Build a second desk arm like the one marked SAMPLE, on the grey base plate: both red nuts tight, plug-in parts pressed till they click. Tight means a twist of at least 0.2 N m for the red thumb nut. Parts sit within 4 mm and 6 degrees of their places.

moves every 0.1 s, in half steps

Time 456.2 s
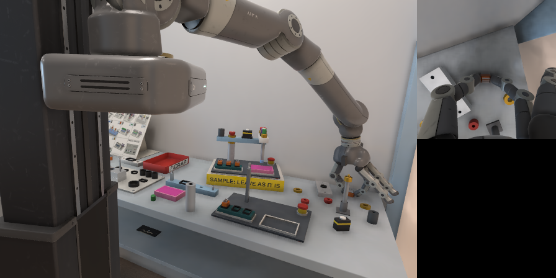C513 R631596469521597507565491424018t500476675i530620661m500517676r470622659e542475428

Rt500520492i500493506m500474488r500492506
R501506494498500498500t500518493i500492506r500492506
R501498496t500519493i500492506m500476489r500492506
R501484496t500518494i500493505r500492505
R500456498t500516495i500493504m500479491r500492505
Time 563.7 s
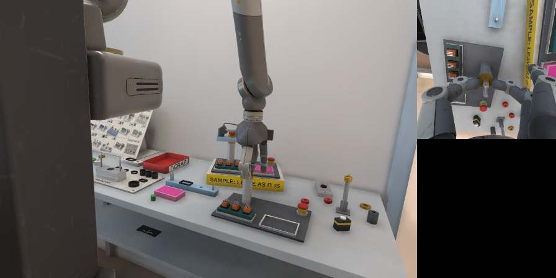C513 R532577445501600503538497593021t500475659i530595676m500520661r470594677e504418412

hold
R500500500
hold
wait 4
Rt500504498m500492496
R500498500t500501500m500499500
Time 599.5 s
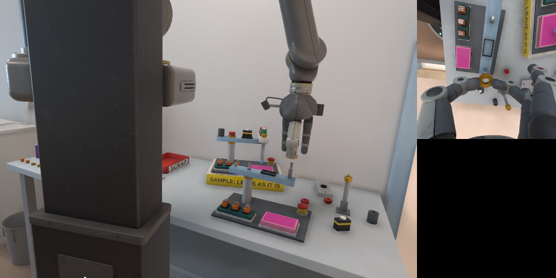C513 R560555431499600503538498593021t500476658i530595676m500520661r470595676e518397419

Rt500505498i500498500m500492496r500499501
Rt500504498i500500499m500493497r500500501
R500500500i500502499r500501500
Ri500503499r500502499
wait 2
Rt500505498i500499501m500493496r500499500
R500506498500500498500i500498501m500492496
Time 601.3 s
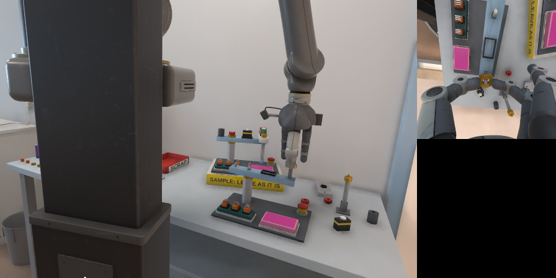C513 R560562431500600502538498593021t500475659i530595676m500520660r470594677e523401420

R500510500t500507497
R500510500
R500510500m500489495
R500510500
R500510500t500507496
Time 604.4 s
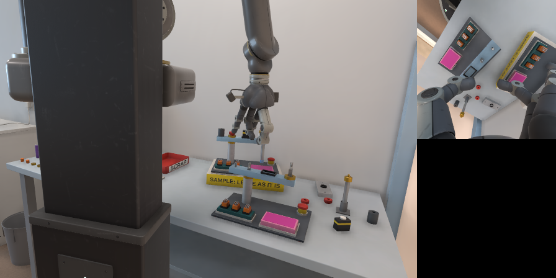C513 R534550452503600500473500596042t500466658i530624658m500532660r470623659e503389427

R401514572496456501500r500503497
R401514570498460500500
R400514566498464500500
R397516563498466500500
R395516561498468500500
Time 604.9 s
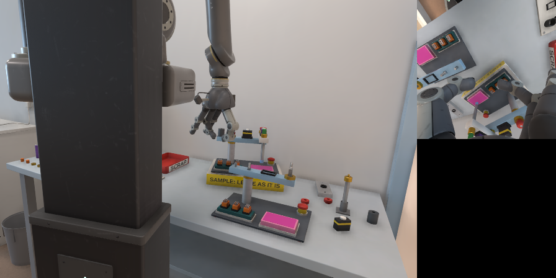C513 R508554469503600498443503582042t500466658i530625657m500532660r470623659e490391444

R394516557498470500500
R392516554498470500500
R391516548498470500500
R388516546498470500500
R388516542498470502500e425516536
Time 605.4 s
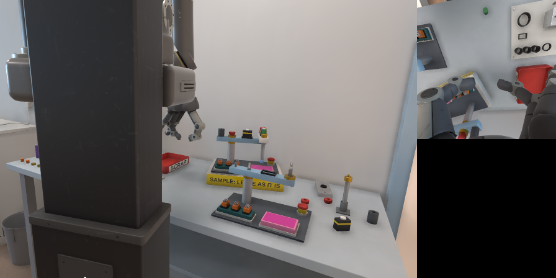C513 R474559484505600496419506559042t500466658i530625657m500532660r470623659e470394459

R387516538498472502500e426518531
R384518535498472500500e430520527
R384518531498470500500e431522524
R385518526498468500500e433524522
R384518524498468502500e434526520
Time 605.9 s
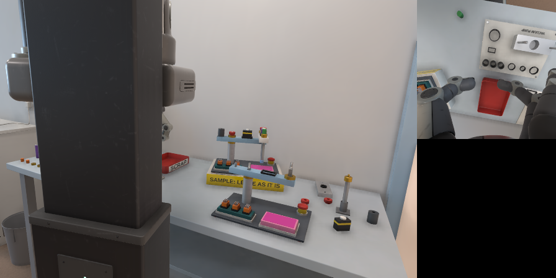C513 R442564493506600495406507533042t500466658i530625657m500532660r470623659e449400466

R382520523496468503500e436530517
R382522521496466501500e438534517
R381522519496464501500e442536516
R381522519496462503500e444540516
R383524517496462503500e446544516
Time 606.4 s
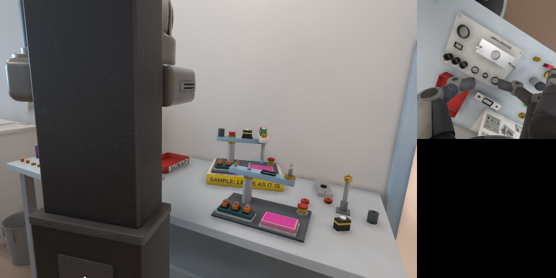C513 R408570499507599493400507498042t500466658i530625657m500532660r470623659e431410471

R383526515496460501500
R383528515494456501500
R382530513494452503500
R384532512494448503500
R386534512492444503500
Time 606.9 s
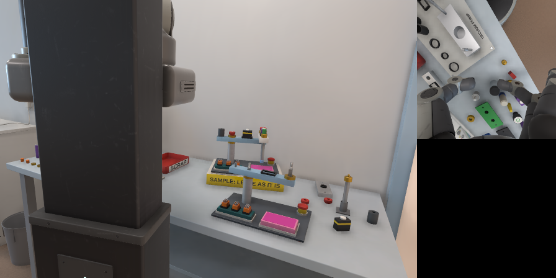C513 R379578502510599491410506458042t500466658i530625657m500532660r470623659e416427476

R390538511490438504500
R400542511490436504500
R428540507492446503500
R456534502494460503500
R482522501498478502500
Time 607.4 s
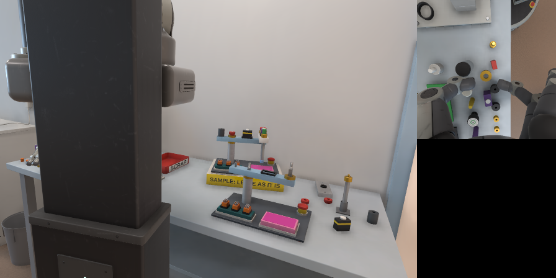C513 R355589504515598488445498416042t500466658i530625657m500532660r470623659e405449479

R494514501
R498508500500500502500
R500504500
hold
hold
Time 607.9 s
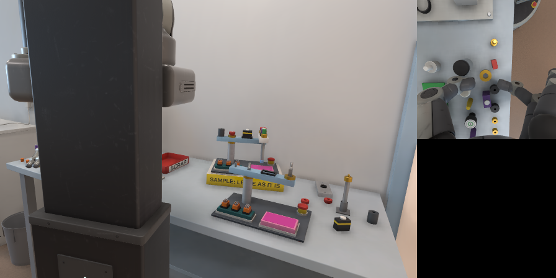C513 R355591504514598488446498416042t500466658i530625657m500532660r470623659e405451479

hold
R500516498
R498534498500500502500
R498540498
R500536500t500501500r500502498
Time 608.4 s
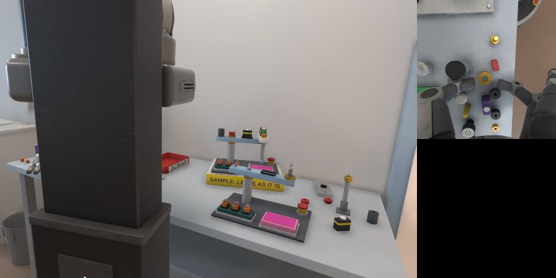C513 R354598504513598488446497416042t500466658i530625657m500532660r470623659e404456480

R502526500t500503500i500498502m500497499r500501499
R502516500t500504500i500499500m500497500r500502498
R500508500t500512500i500500499m500489500
R500504500t500511501i500501499m500489501
R500502500t500510500m500489500
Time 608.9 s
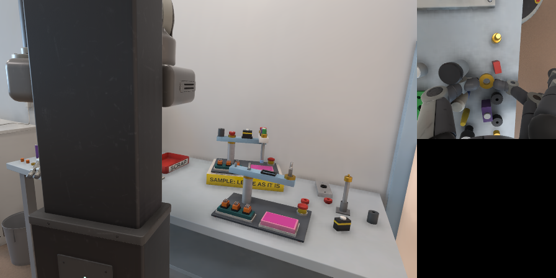C513 R354601504513598489446497416025t500475658i530625656m500523661r470621660e403459480

Rt500497499m500500499
Rt500498498i500496504m500496497r500501499
Ri500493506r500499501
Rt500502499i500493506m500495499r500498502
Rr500498501
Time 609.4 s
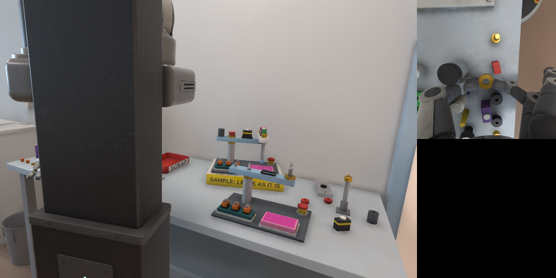C513 R354601504513599489446497416025t500473657i530619662m500522659r470619662e403459480

R500498502i500495503r500498501
R500496502t500503500i500496503r500499501
Ri500496503r500495504
R500494500t500503499i500497502m500495498r500495504
R500488500t500503499r500499501
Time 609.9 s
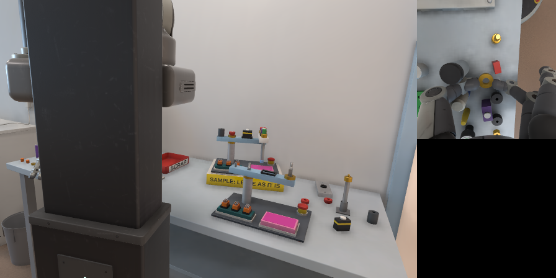C513 R354600504513599488446497416023t500474658i530613666m500521660r470614666e404459480

R498480500t500503499r500500499
R498458500
R500440500t500505498i500497502m500494498r500499501
R500456498i500496503m500493497r500494504
Rt500506498i500494504m500492497r500492505
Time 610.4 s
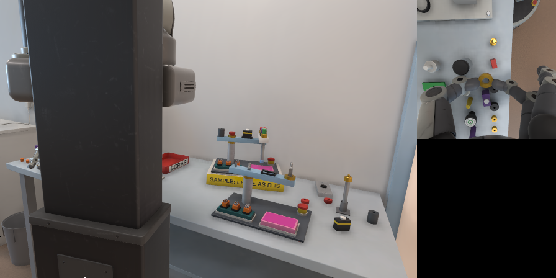C513 R354590504513599489446497416023t500474658i530609669m500521660r470612667e405450479

Rt500506497i500493504m500491496r500495503
Rt500505498i500493504m500493498r500493504
R504496499500502500500t500504498i500493504m500494498r500492505
R513486502500516500500i500494503
R527474503500534500500r500495503
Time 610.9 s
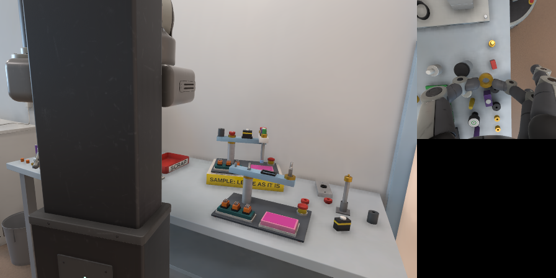C513 R356589504512599488439498421023t500475658i530599674m500521661r470601674e406449480

R554468505500552500500i500497501m500494497
R580466504500568500500t500505497i500498501m500492496r500498501
R602466502500572500500t500506497i500498501
R616468500498570500500i500498501m500490495r500498501
R623470495498564500500t500507497i500498501m500489495e577432501
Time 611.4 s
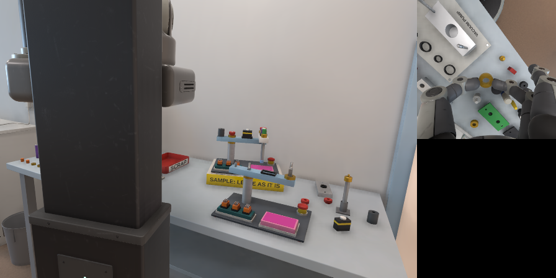C513 R382580504502599483404497474023t500475658i530596676m500521661r470598675e423432482

R625470494498558500500m500488494r500498501
R623472493498552500500t500507497
R624476490500548498500t500508496m500488494
R624478486500546498500
R623478482498544500500
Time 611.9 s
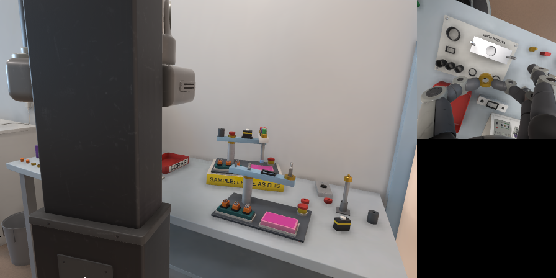C513 R416572501494599485403497523021t500475658i530595676m500520660r470597676e445416480

R625478482498540500500
R624480480498538498500i500499500m500490495r500499500
R621482475498538498500t500505498m500493497
R619482471500538500500t500504498i500501500m500494498
R620482469500536500500i500502499
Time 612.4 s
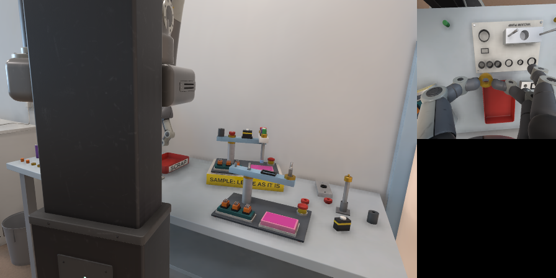C513 R450567495488599488418497558021t500475658i530595676m500520660r470596676e469407473

R620482465498534500500i500502499r500501499
R617482459498534500500m500494497
R616484455500536498500
R613484450500536498500
R612484446498536498500
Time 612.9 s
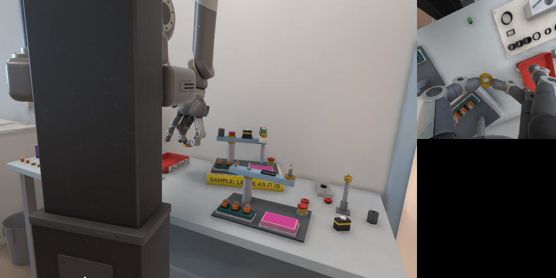C513 R483562483485599493443497582021t500475658i530596675m500520661r470597675e491400459

R610484442498536500500
R607484437500538500500e552484436
R604486431500542498500
R599486428500544498500
R596486422500548500500
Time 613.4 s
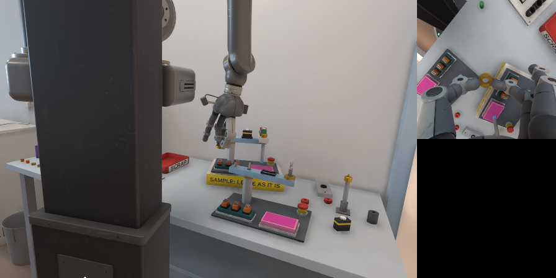C513 R510558466483599499475497597021t500475658i530596675m500520661r470597675e506396440

R593486419498554500500
R585492418498564500500t500505498i500501500
R572500426500566498500i500500501m500492496
R549512447500552498500t500506497i500499501m500491495r500499501
R525524469498534500500t500507497i500498501m500490495r500498501
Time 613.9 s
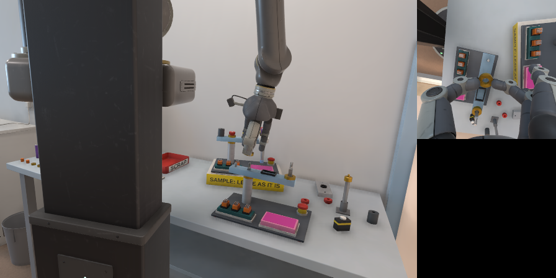C513 R532558445485598508534497594021t500475658i530597676m500520660r470597675e516396423

R510524490498516500500m500489494
R502516500t500508496i500499500m500488494
R500508500500500498500t500507497i500499500m500489495
Rt500505498i500499500m500493497r500499501
Rt500504498m500494497r500501500
Ri500502499
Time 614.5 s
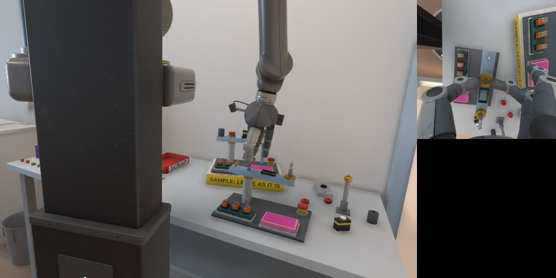C513 R533562444485599508538498592021t500475659i530594676m500520661r470595676e519399423

Rr500502499
Ri500503499
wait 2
R498502502
R498508502
R500510502
R500510502
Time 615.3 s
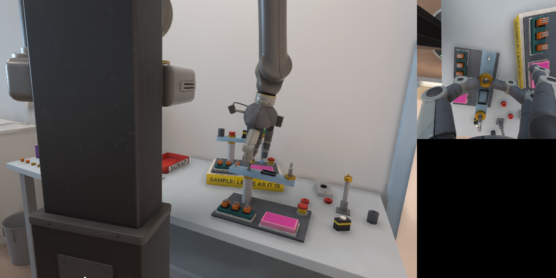C513 R532563445485599508538498592021t500475658i530598675m500520661r470597675e521400424

R500510502
R500510502
R500510500
R500510500
R500510500
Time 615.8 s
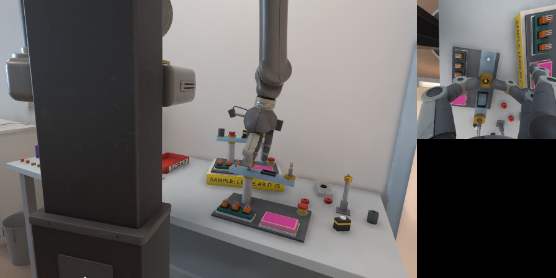C513 R532566445485599508538498592021t500475658i530598675m500520661r470597675e523402424

R500512500
R498512500
R498510500
R500510498
R500510500
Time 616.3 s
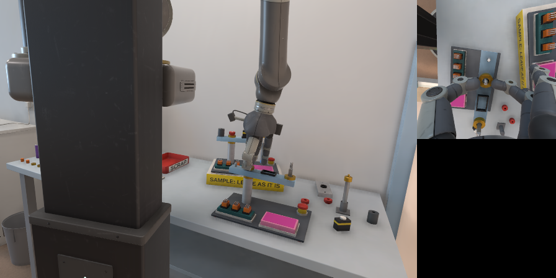C513 R532569445485599508538498592021t500475658i530598675m500520661r470597675e526405425

R500510500
R500508500
Rt500505498i500499500m500493497
R500500500t500506498m500491496r500499500
Ri500498501m500490496
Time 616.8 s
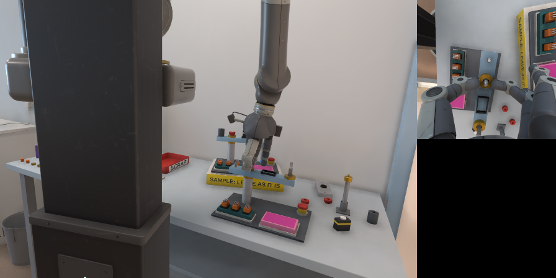C513 R532570445485599508538498593021t500475658i530597675m500520660r470597675e526406425

Rt500506497r500499501
Rr500499501
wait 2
R500500500t500505498i500499500m500492497
R500498500t500502499m500496499
Rt500499500i500501500m500501500
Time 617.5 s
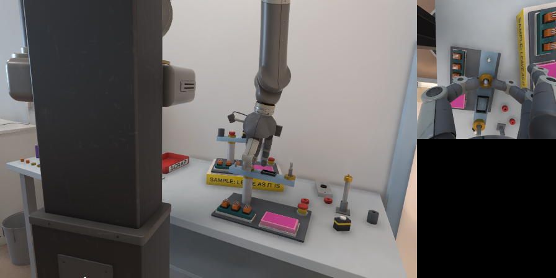C513 R532570445485599508538498592021t500475658i530594676m500520660r470595676e526405425

R500496500t500498500i500501500m500502500
R500488500t500496500m500504500
R500478500i500509495m500504500r500510495
R500456500t500494500i500517490m500508500r500517491
R504434501500502500500i500517490r500522486
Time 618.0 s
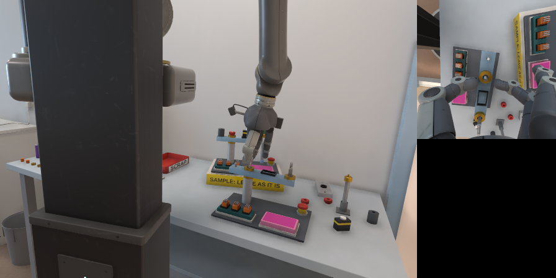C513 R532564445486599508538498592030t500471658i530603672m500525660r470604672e521401424

R527416503498516500500i500516489r500518487
R554414505496532501500i500513491r500513490
R587454511494542499500i500511492r500508493
R610506515492546499500
R617542516492544499500r500502498
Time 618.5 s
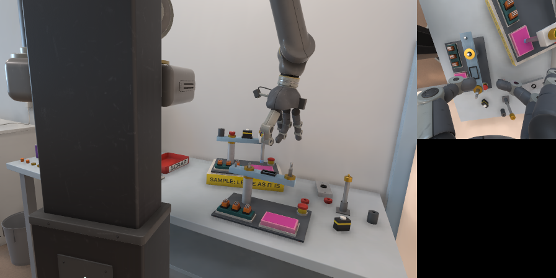C513 R554551448489599508567501574038t500468658i530624658m500530660r470623658e513395426

R614556514493542497500i500501499
R608562511495540495500i500501499
R606566512495538493500
R606570514494538491500
R604572514494538491500
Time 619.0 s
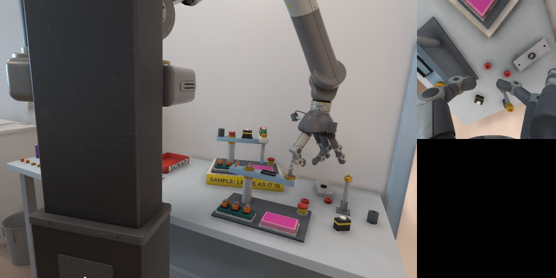C513 R584570451495600504590503543038t500468658i530625657m500530660r470625657e530417438

R600576513494540491500
R593578510494540491500
R569574510496534490500
R542562507498524490500
R519540503499512492500
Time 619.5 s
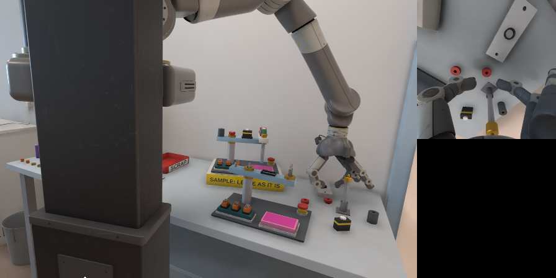C513 R603589454501600500599499514038t500468658i530625657m500530660r470625657e540442447

R506522499
R502510500
hold
hold
hold
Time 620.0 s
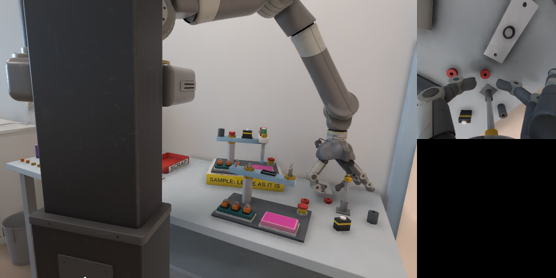C513 R603590454503600500599497514038t500468658i530625657m500530660r470625657e540444448

R500502500
hold
hold
hold
R500518498
R500534498500502500500
